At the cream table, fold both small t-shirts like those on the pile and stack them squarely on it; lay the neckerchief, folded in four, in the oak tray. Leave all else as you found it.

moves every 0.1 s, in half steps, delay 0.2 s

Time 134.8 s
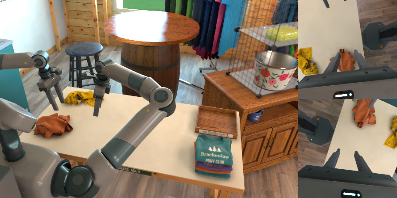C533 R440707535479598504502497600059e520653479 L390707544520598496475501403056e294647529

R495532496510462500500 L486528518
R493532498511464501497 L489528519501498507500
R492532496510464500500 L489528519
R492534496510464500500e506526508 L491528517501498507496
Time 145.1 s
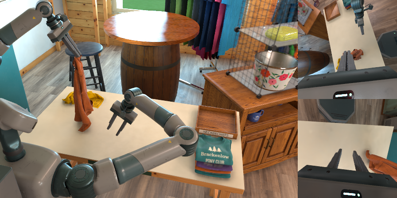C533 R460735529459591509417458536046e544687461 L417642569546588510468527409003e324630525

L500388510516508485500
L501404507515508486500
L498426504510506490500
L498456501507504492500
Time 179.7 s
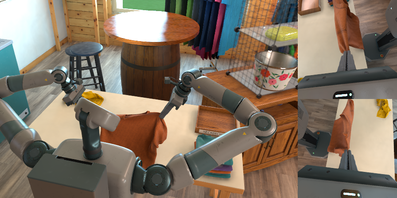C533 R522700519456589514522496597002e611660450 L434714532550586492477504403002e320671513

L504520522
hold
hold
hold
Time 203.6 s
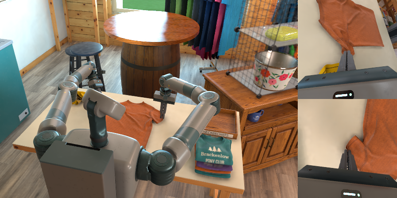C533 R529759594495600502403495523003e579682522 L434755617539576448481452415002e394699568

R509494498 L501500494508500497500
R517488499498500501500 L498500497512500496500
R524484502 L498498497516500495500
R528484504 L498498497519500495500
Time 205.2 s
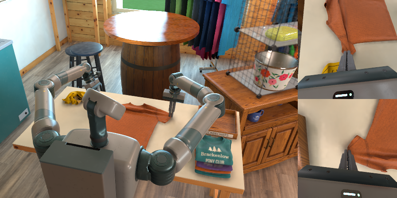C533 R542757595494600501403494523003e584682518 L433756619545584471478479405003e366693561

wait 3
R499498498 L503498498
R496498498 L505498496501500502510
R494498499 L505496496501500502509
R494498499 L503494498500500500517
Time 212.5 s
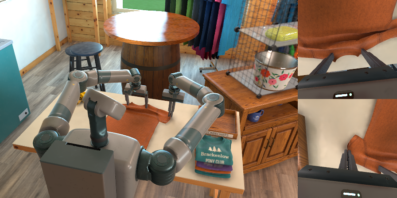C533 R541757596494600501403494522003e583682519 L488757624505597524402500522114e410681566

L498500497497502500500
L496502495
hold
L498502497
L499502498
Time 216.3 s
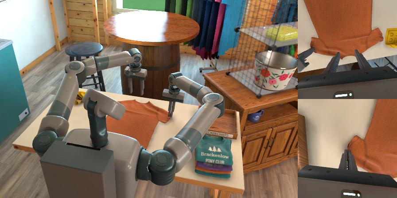C533 R541756595494600501403494522003e583682519 L487725610503599511404500528060e411666562

hold
hold
hold
L501500472500500500497
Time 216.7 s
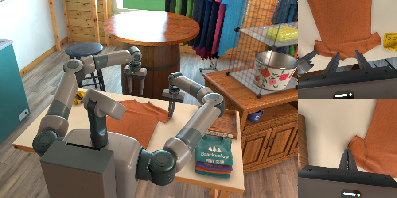C533 R541757596494600501403494522003e583682519 L487722606502600509404500528060e409663562

L502500443497500500493e488490497
L505502405
L507506381496500501496
L510512366494500502500
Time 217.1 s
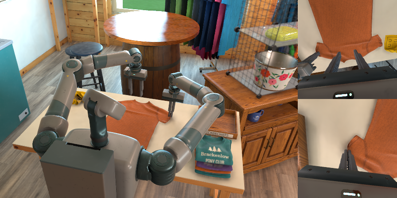C533 R541757596494600501403494522003e583682519 L488722600502600508404500528053e408662561

L511516365493500501495
L515522369493500501500e506494498
L517524375493500501496e513494497
L520528378491500502500e524498499
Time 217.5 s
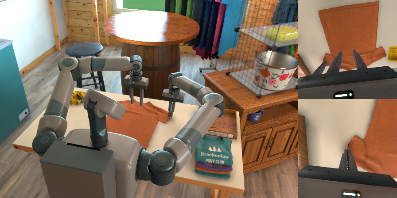C533 R541757596494600501403494522003e583682519 L490725578502600506404500528044e405659560

L521532383491500502496e528504501
L524536388
L525538392494500502500
L527546398495500504500
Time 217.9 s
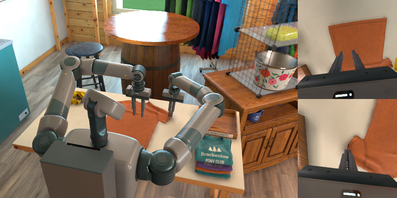C533 R541757596494600501403494522003e583682519 L493730557501600503404500528036e407658560

L529556404498500504500
L531572410499500506500e573520496
L533580416499500506500
L527576431501500504500
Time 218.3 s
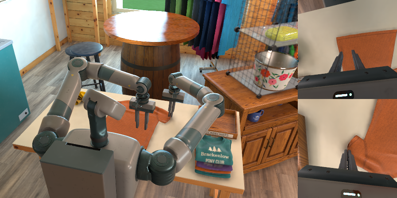C533 R541757596494600501403494522003e583682519 L498739540498600501404498528036e416659559

L522560447500500503500
L512536470
hold
hold
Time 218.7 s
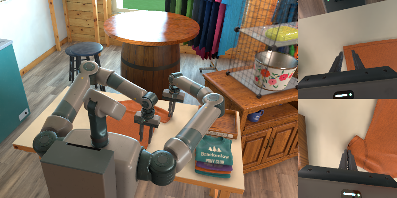C533 R541757596494600501403494522003e583682519 L503752529495600501404495527036e429663558

hold
hold
L498508497
L495518496
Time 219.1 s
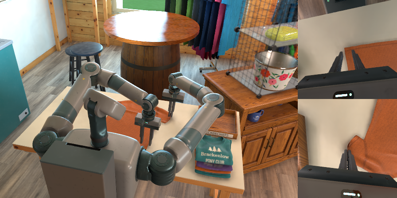C533 R541757596494600501403494522003e583682519 L504753528495600501404495527036e431665558

L494526495
L495524496503502500500
L495516496
hold
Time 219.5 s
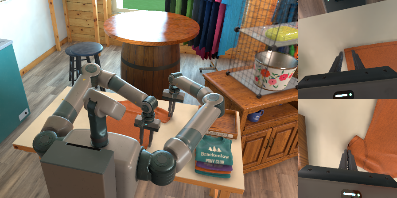C533 R541757596494600501403494522003e583682519 L503756527495600501404495528036e431666559

hold
L499500498
hold
hold
hold
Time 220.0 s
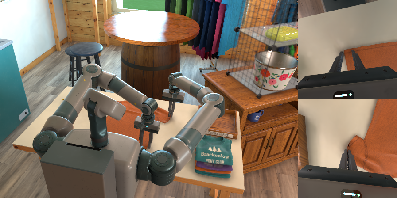C533 R541757596494600501403494522003e583682519 L503758527495600502404495528036e432667559

hold
L497500500
L497502500
L497504500
L499504498
L498504497
L496504498500500500494
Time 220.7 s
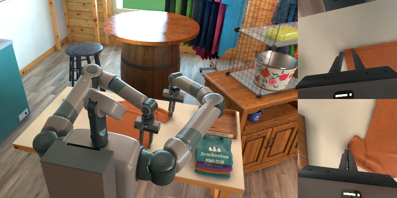C533 R541757596494600501403494522003e583682519 L503759527495600502404495528036e432668559

L494504499
L493502501500500500491
L490502500
L490502500499500498497
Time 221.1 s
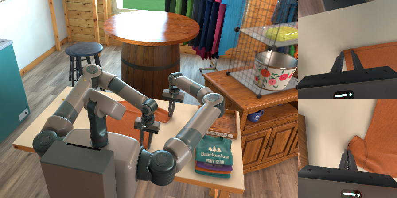C533 R541757595494600501403494522003e583682519 L503759527495600502404495528031e432668559

L488502501
L488502501500500500493
L488502501
L490502500500498500496
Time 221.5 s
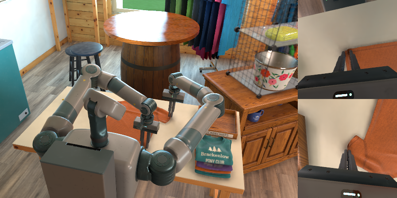C533 R541757595494600501403494522003e583683519 L502759528495600502404495528018e431668559

L488502501
hold
L491502502500500500495
L493502501
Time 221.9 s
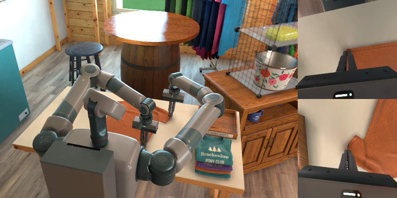C533 R541757595494600501403494522003e583683519 L501759528495600502404495528007e429668560

hold
hold
hold
R496486498500502497500 L494498499500500497500
R494472499502504493500 L494494499498500494500
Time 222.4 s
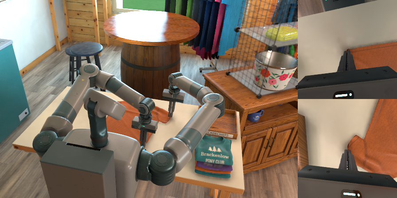C533 R541757595494600501403494522003e583682519 L500759528495600502404495528003e429668560

R488454501504508489500 L493486501497500490500
R484444502507510487500 L493480501496500485500
R480438503506508485500 L493476501495500484500
R476438506506506485500 L492476499495500484500
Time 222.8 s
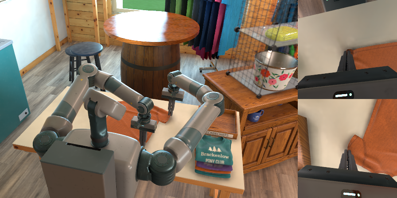C533 R541753596497600502403497524003e582680519 L499758528498600501404498528003e426668561

R469440509506504485500 L490478500495500484500
R462444509506502485500 L487478500494500482500
R455448510506502485500 L484480502494500482500
R451452512506502485500 L483482501495500484500
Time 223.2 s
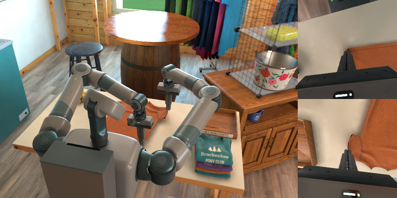C533 R537743597506600506404504528003e578672520 L498754528508600498404508528002e417668562

R450458514505502486500 L482484503495500484500
R445464514505500486500 L483486501495500484500
R444470516506502488500 L482488503495500484500
R441474515507502487500e430478524 L481490502495500484500
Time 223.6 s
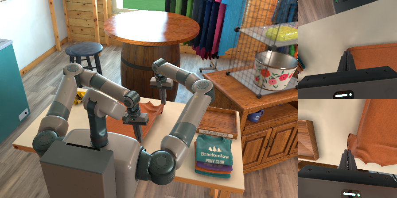C533 R529734599515598509405512529003e569666524 L496751529518598495406519527002e406670564

R441480515507502487500e427480524 L481490505496500485500
R439482517506502485500 L480492503496500485500
R438490515505502486500 L481494502496500485500
R438494518506502488500 L481498502495500484500
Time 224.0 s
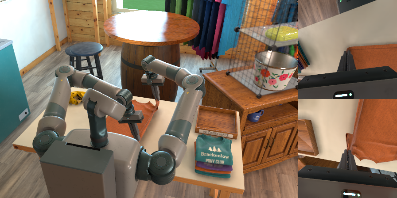C533 R519730602523597512407518531003e557662528 L493749530528596492408529527002e395673565

R439500517507502487500 L482498503495500484500
R439506517507502487500 L480500503495500484500e437528493
R441510515507502487500 L481500502495500484500
R441514515506502488500 L481500502495500484500
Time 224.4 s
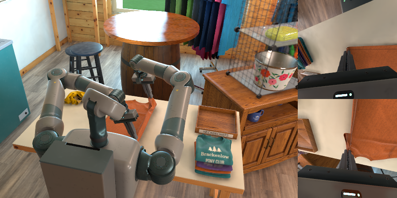C533 R508729606531594515409525533003e544661532 L489749531536593489411538526002e385678564

R443518514506504488500 L482502503496500485500
R445526514506504488500 L484506502496500485500
R450530514507504487500 L484508502495500484500
R454534513507502487500 L486510501495500484500
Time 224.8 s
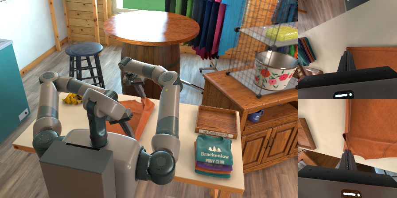C533 R498731609538591517411530535003e530663535 L486749532545588487415547524002e374682563

R456540511507504487500 L488510501497500482500
R460544511507504487500 L488512501497500482500
R465550510507504487500 L490512500495500484500
R472552506507504487500 L493514501495500484500
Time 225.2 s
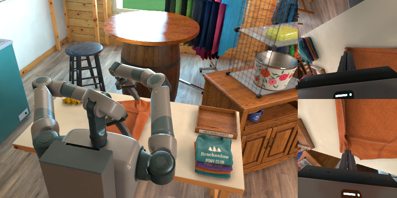C533 R489738612546587520415536538003e517668537 L483751532554583484420556523002e364689561

R478556504507504487500 L494516499495500484500
R484556502507504487500 L496516498497500482500
R488548501506504488500 L498514497496500485500
R494538499505502491500 L500510497496500488500
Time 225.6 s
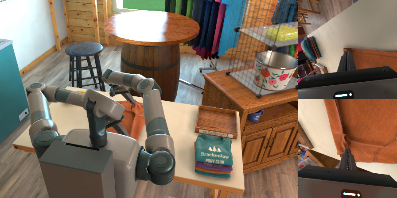C533 R483747613553582521419541542003e506676538 L481753533562577482426564521002e356697558

R499522498504502495500
L502502499
hold
hold
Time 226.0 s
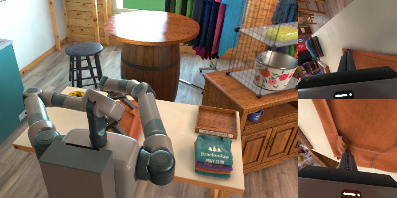C533 R481755614559578523423545545003e500682539 L481756533568571480432570520002e352703555

hold
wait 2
R503498498 L505500496
hold
hold
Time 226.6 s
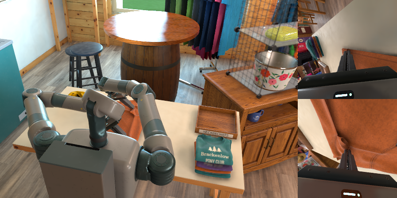C533 R481755614559578523423545545003e500683539 L481756533568571480432570520002e351703555

R503498498
L502498496
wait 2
L494498499502500499500
L488498501
L484498502
